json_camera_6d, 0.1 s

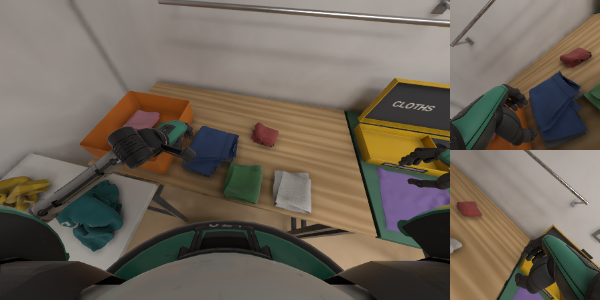R 505 58 408, 0 31 95, 0 -95 31, 35, tips 15 22 124, 21 72 126, 4 72 125, -12 72 122, -28 74 109. L -132 -18 501, 3 39 92, -23 90 -38, 50, tips 15 -14 125, 21 -79 126, 4 -80 125, -12 -80 122, -28 -82 109. Base. Head 0 54. Camera 573, 0 -54 -84
{"right": {"position": [0.505, 0.058, 0.408], "rotation": [-1.000, -0.005, 0.000, 0.005, -0.949, 0.315], "gripper": 0.035, "thumb": [0.015, 0.022, 0.124], "index": [0.021, 0.072, 0.126], "middle": [0.004, 0.072, 0.125], "ring": [-0.012, 0.072, 0.122], "little": [-0.028, 0.074, 0.109]}, "left": {"position": [-0.132, -0.018, 0.501], "rotation": [0.972, 0.200, -0.121, -0.231, 0.897, -0.377], "gripper": 0.050, "thumb": [0.015, -0.014, 0.125], "index": [0.021, -0.079, 0.126], "middle": [0.004, -0.080, 0.125], "ring": [-0.012, -0.080, 0.122], "little": [-0.028, -0.082, 0.109]}, "base": [0.000, 0.000, 0.000], "head": [-0.001, 0.948]}

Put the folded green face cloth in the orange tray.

{"right": {"position": [0.505, 0.059, 0.408], "rotation": [-1.000, -0.004, -0.004, 0.003, -0.949, 0.315], "gripper": 0.035, "thumb": [0.015, 0.021, 0.124], "index": [0.021, 0.072, 0.126], "middle": [0.004, 0.072, 0.125], "ring": [-0.012, 0.072, 0.122], "little": [-0.028, 0.074, 0.109]}, "left": {"position": [-0.090, 0.006, 0.494], "rotation": [0.970, 0.206, -0.127, -0.240, 0.892, -0.384], "gripper": 0.050, "thumb": [0.015, -0.014, 0.125], "index": [0.021, -0.080, 0.126], "middle": [0.004, -0.080, 0.125], "ring": [-0.012, -0.080, 0.122], "little": [-0.028, -0.082, 0.109]}, "base": [0.000, 0.000, 0.000], "head": [-0.001, 0.947]}
